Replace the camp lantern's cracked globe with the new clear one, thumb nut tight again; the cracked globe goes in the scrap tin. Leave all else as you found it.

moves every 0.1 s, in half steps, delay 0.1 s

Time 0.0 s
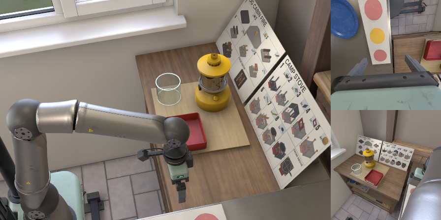C548 R490775426500600500481500598110e401702429

hold
R500496500
R500484500e500484500
R500468500e500466500
R500456500e500456500
R500448500e500456500
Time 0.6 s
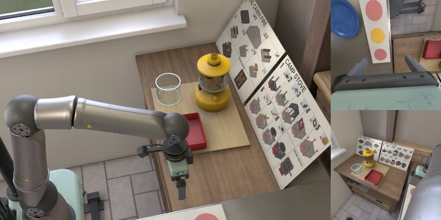C548 R490770426500600500481500598110e400698429

R500450500e500458500
R500456500e500460500
R500462500e500460500
R500462500e500460500
R500460500e500460500
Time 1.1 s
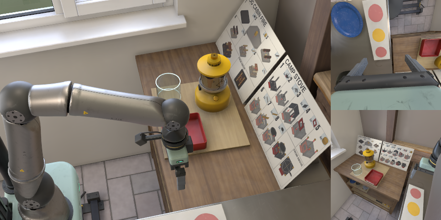C548 R490757426500600500481500598110e400687429

R500460500e500460500
R500466500e502460500
R500480500e502466500
hold
hold
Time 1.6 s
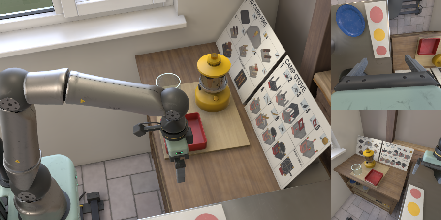C548 R490749426500600500481500598110e400676429

hold
hold
hold
B500502500
B500508500
B500517500
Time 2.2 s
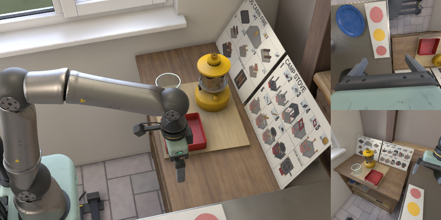C548 R490749426500600500481500598110e400676429

B500528500
B500537501
B499545501
B499552501
B500558501
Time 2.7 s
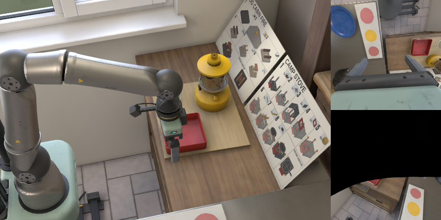C548 R486749445500600500481500598110e397676445

B500562501
B500565500
B500568500
B500568501
B500567501
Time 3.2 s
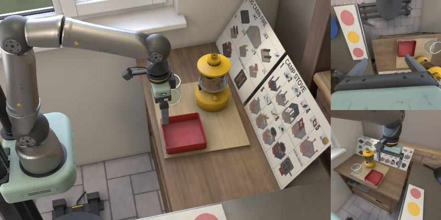C548 R478749484500600500481500598110e389676487

B500564501
B500560501
B500555501
B500548501
B500541500
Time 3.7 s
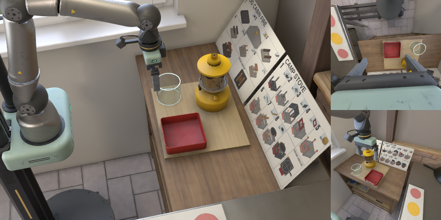C548 R472749516500600500481500598110e383676518

B500533500
B500523500
B500513500
hold
hold
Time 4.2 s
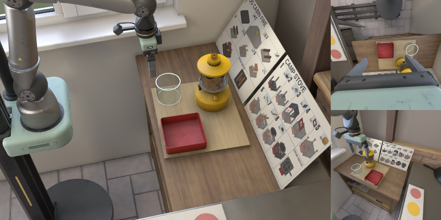C548 R470749527500600500481500598110e381676529

R511504509500510500500 B500500500
R525512521500524500500
R545522541500546500500
R563528554500564500500
R577534569500576500500
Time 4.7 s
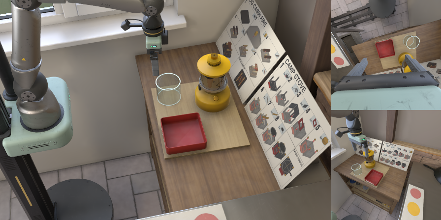C548 R477752533500600500506500600110e387677530

R582538574500582498500
R584540574500586498500
R584540574502586498500
R586540574502586498500
R584538574500586500500
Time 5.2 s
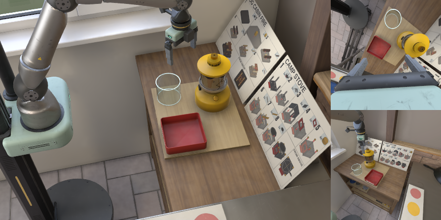C548 R500763553500600500575500566110e410687538

R586538574500586500500
R584538572500584498500
R579536569500580498500
R573536563502574498500
R559538549502558498500
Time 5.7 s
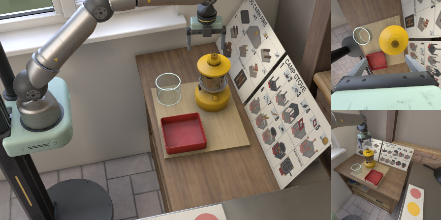C548 R522773573499600500600501493110e432708553

R541538533500540498500
R522530517500522498500
R509522507
R500510500502502500500
R500504500
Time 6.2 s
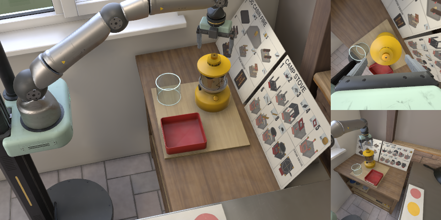C548 R530781579500600500594500467110e442723558

R500502500500500500500
R500500500
hold
hold
hold
R499508494500500500460
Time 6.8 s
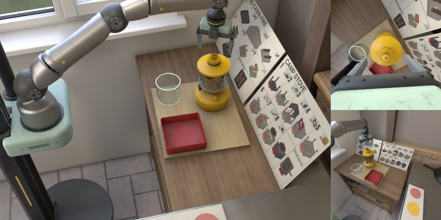C548 R530781579500600500594500467110e442723558

R497518492500500500460
R497528492500500500460
R499532496500500500465
R502526498
R500516500
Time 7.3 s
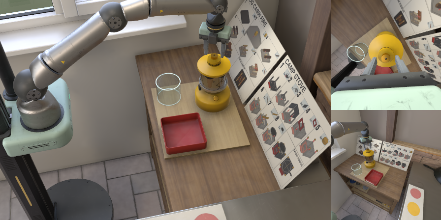C548 R530787578500600500594500467042e442722558

hold
hold
R500500500500500500460
R500502500500500500460
R500502500500500500490
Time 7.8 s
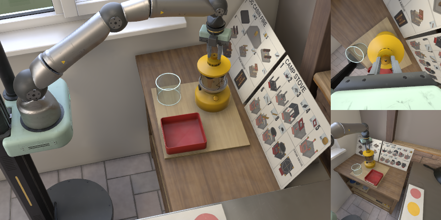C548 R529789578500600500594500467027e442722558

R500502500500500500490
R500502500500500500490
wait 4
R500500500500454500500
R500500500500406500500
R500500500500390500500
R500500500500390500500
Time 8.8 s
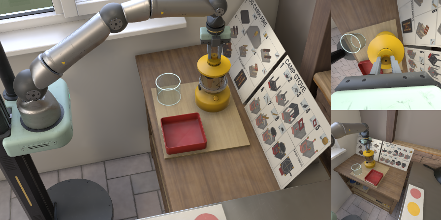C548 R530789578500600500599500511027e442722557

R500500500500388500500
R500500500500388500500
R500500500500390500500
R500500500500390500500
R500500500500390500500
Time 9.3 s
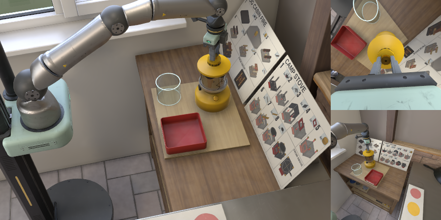C548 R530789578500600500530500595026e443722552

R500500500500390500500
R500500500500390500500
R500500500500390500500
R500500500500390500500
R500500500500390500500
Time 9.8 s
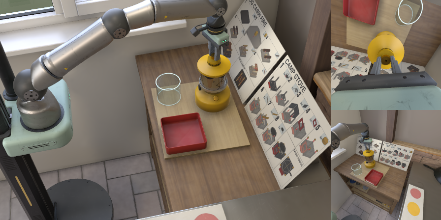C548 R530789578500600500441500580026e444722549

R500500500500392500500
R500500500500390500500
R500500500500390500500
R500500500500390500500
R500500500500390500500
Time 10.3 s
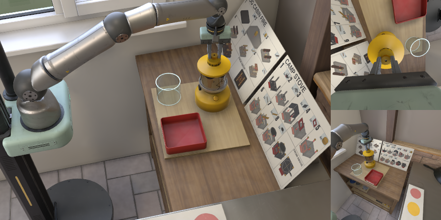C548 R529789578500600500402500479026e446723544

R500500500500390500500
R500500500500390500500
R500500500500390500500
R500500500500390500500
R500500500500398500500
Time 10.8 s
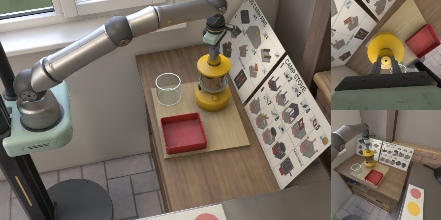C548 R529788578500600500460500408026e447724541

R500500500500436500500
hold
hold
hold
R500500500500500500510
R500500500500500500509
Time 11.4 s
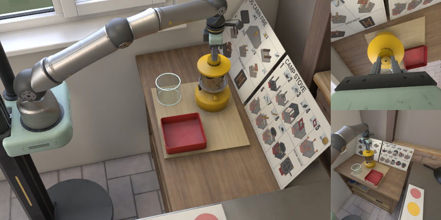C548 R529788578500600500497500400026e448725540

hold
hold
R500500500500526500500
R500500500500570500500
R500500500500598500500
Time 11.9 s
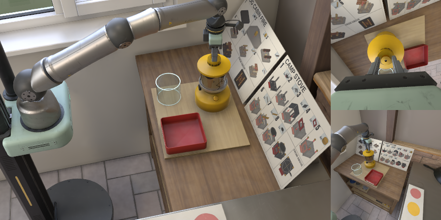C548 R530789578500600500489500401035e447725540

R500500500500608500500
R500500500500610500500e497496506
R500500500500610500500
R500500498500610500500
R500500500500610500500
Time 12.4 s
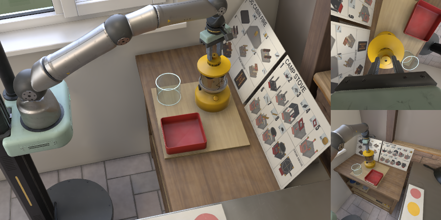C548 R530789578500600500411500455035e446724543

R500500502500610500500
R500500502500610500500
R500500500500610500500
R500500500500610500500
R500500500500610500500
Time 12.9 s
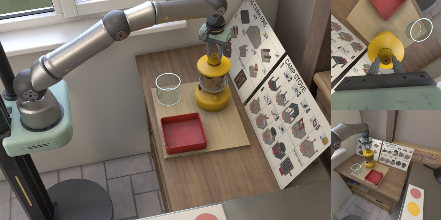C548 R530788578500600500416500555035e445722547

R500500500500610500500
R500500500500610500500
R500500500502608500500
R500500500502610500500
R500498500500610500500
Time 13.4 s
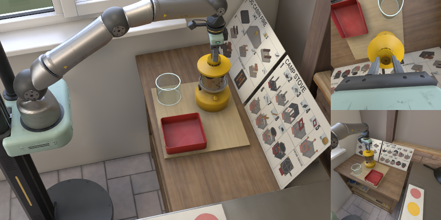C548 R530789578500600500505500600035e443722551

R500500500500610500500
R498500500500610500500
R500500500500610500500
R500500502500610500500
R500500500500610500500
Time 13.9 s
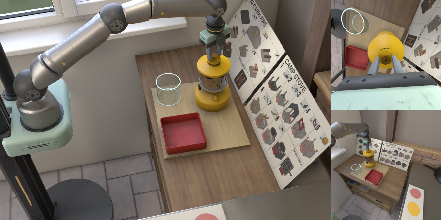C548 R530788578500600500589500545035e442722555

R500500500500610500500
R500500500500610500500
R500500500500610500500
R500500500500584500500
R500502500500540500500
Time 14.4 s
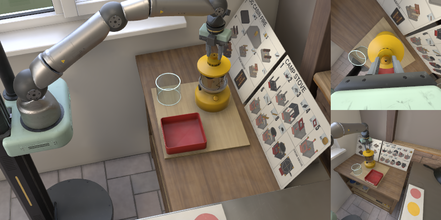C548 R529788578500600500579500439035e441723560

hold
hold
R500500500500500498484
hold
hold
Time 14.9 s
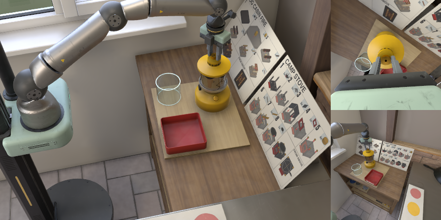C548 R529789578500600500573500431027e441723560

hold
R500500500500474500500
R500500500500430500490
R500498500500400500500
R500498500500392500500
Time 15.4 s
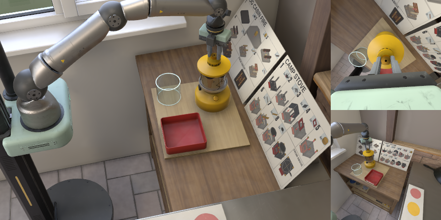C548 R529789578500600500592500460027e441722559

R500498500500390500500
R500498500500390500500
R500498500500390500500
R500498500500390500500
R500498500500390500500
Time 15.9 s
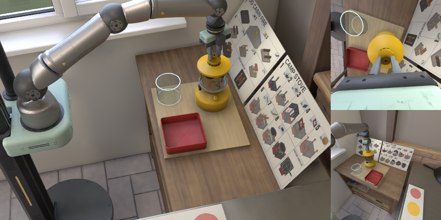C548 R530789578500600500581500559027e442721555

R500498500500390500500
R500498500500390500500
R500498500500390500500
R500498500500390500500
R500498500500390498500
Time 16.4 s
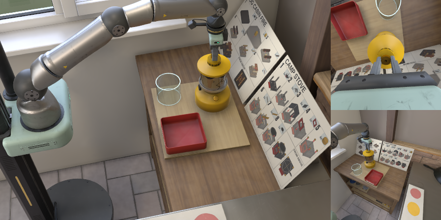C548 R530788578500600500489500599027e444722551

R500498500500390498500
R500498500500390500500
R500498500500390500500
R500498500500390500500
R500498500500390500500
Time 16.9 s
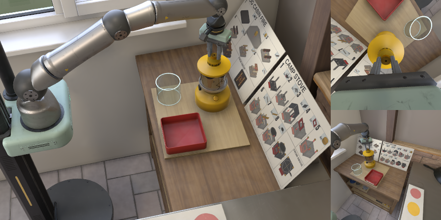C548 R530788578500600500409499540027e445722547

R500498500500390498500
R500498500500390498500
R500498500500390500500e508508481
R500498500500390500500
R500498500500390500500
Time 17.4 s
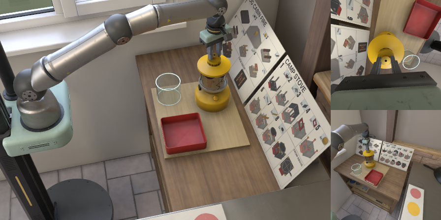C548 R529788578499600500419500441027e446724543

R500498500500390500500
R500498500500390500500
R500498500500416500500
R500498500500460500500
hold
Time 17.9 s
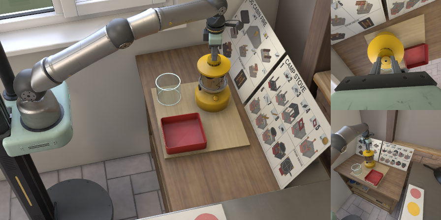C548 R529788578500600500495500400027e448725540

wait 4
R500496500
hold
hold
R500496500500500500510
R500496500500500500509
hold
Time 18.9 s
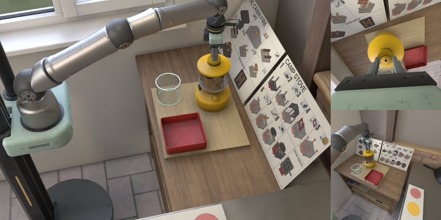C548 R530788578500600500497500400037e448725540

R500502500
R500502500500524500500
R500502500500568500500
R500500500500600500500
R500500500500610500500
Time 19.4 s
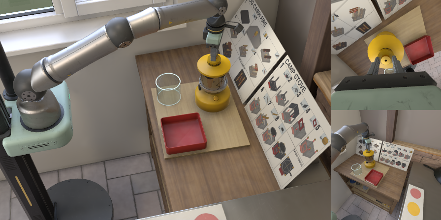C548 R530788578500600500464500407036e447725540

R500500500500610500500
R500500500500610500500
R500500500500610500500
R500500498500610500500
R500500500500610500500
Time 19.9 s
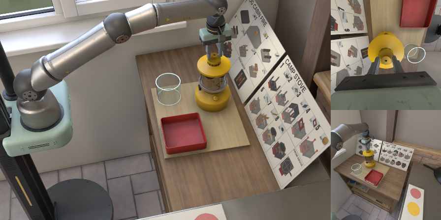C548 R530788578500600500401500485036e446723544

R500500500500610500500
R500500500500610500500
R500500500500610500500
R500500500500610500500
R500500500500610500500
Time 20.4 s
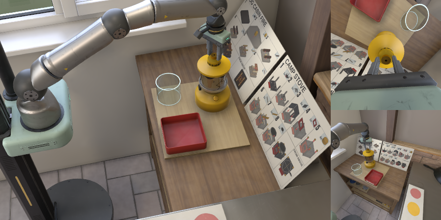C548 R530788578500600500446500584036e444722549

R500500500500608500500
R500500500500608500500
R500500500500610500500
R500500500500610500500
R500500500502610500500
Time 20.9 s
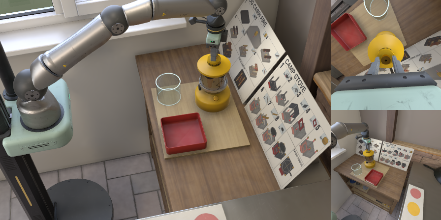C548 R530788578500600500546500589036e443722553

R500500500502610500500
R500498498500610500500
R500500500500610500500
R500500500500610500500
R500500500500610500500
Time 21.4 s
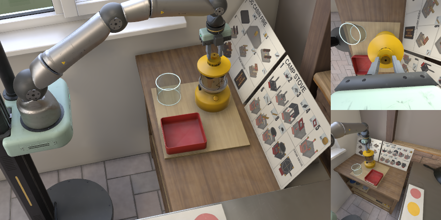C548 R530788578500600500599500515036e442722556

R500500500500610500500
R500500500500608500500
R500500500500584500500
R500502500500540500500
R500502500500510500500
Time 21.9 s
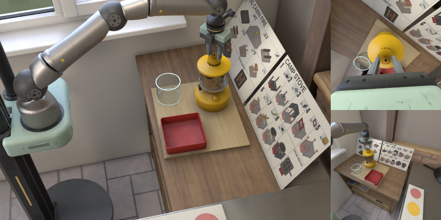C548 R530788578500600500574500432036e441723560

hold
R500500500500500500483
hold
hold
hold
R500500500500474500500
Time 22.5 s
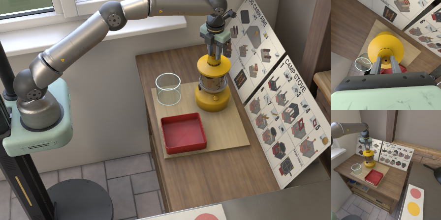C548 R530788578500600500573500431027e441723561

R500498500500430500490
R500498500500400500500e505494479
R500498500500390500500
R500498500500390500500
R500498500500390500500
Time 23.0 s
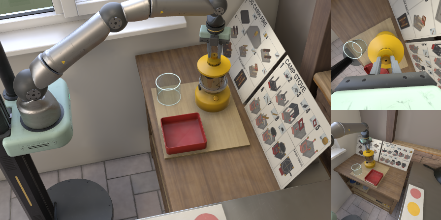C548 R530788578500600500600500490027e442722557

R500498500500390500500
R500498500500390500500
R500498500500390500500
R500498500500390500500
R500498500500390500500
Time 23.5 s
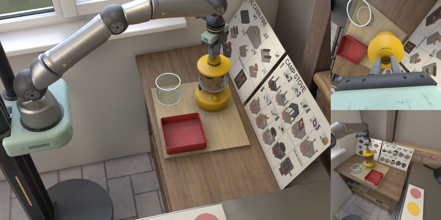C548 R530788578500600500558500581027e443721553

R500498500500390500500
R500498500500390500500
R500498500500390500500
R500498500500390500500
R500498500500390500500
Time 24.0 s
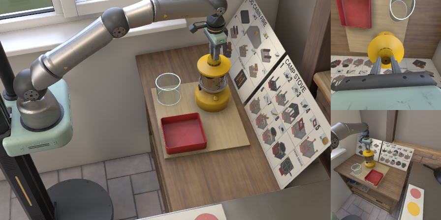C548 R530788578500600500449500586027e444722548

R500498500500390500500
R500498500500390500500
R500498500500392500500
R500498500500390500500
R500498500500390500500
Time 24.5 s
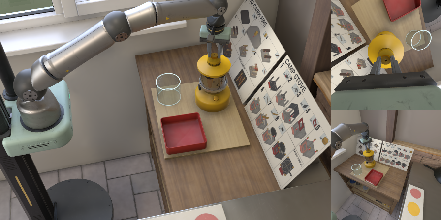C548 R530788578500600500400500500027e446723545

R500498500500390500500
R500498500500390500500
R500498500500390500500
R500498500500390500500
R500498500500390500500
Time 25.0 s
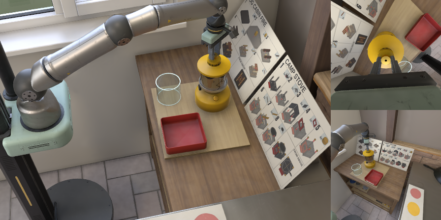C548 R530788578500600500441500419027e447724542

R500498500500416500500
R500498500500460500500
hold
hold
R500498500500500500510
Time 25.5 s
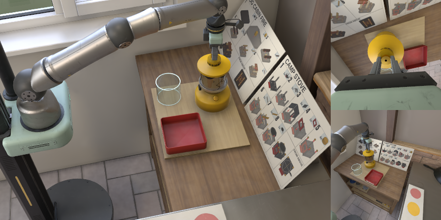C548 R530788578500600500497500400027e448725540

R500498500500500500509
hold
hold
R500502500500508500500
R500502500500546500500
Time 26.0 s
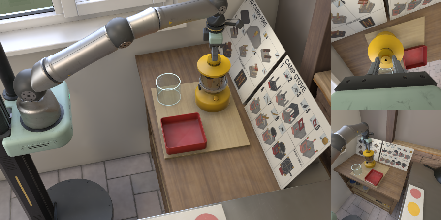C548 R530788578500600500496500400036e448725540

R500500500500588500500
R500500500500606500500
R500500500500608500500e497498506
R500500500500610500500
R500500500500610500500
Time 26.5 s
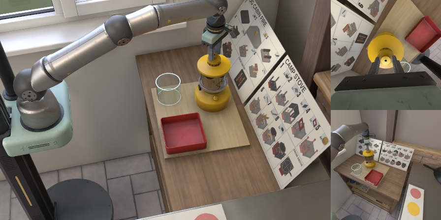C548 R530788578500600500429500429036e447724542

R500500500500610500500
R500500500500610500500
R500500500500610500500
R500500500500610500500
R500500500500610500500
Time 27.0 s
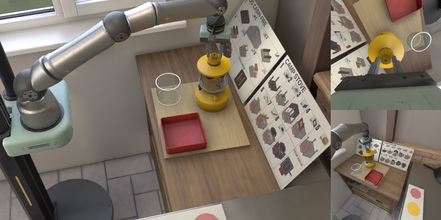C548 R530788578500600500404500526036e445723546

R500500500500610500500
R500500500500610500500
R500500500500610500500
R500500500500610500500
R500500500500608500500
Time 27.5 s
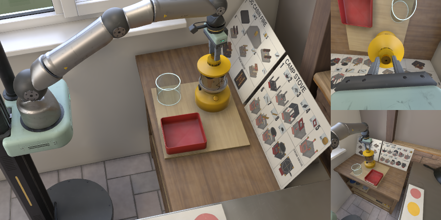C548 R530788578500600500475500597036e444722550

R500500500500608500500
R500500500500610500500
R500500500500610500500
R500500500502610500500
R500500498502610500500
